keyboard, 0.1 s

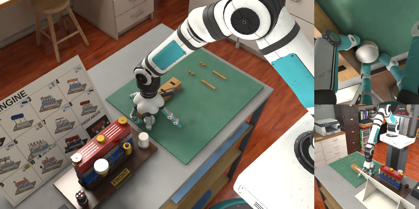R -20 926 676, 0 100 0, -59 0 -81, 49, tips 0 -32 146, 112 -36 130, 19 26 146, -19 26 147, -112 -36 129. Base. Camera 951, 1 78 63, 100 -1 0

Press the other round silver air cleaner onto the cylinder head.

> x2 thumb 0 2 0 middle -1 -1 0
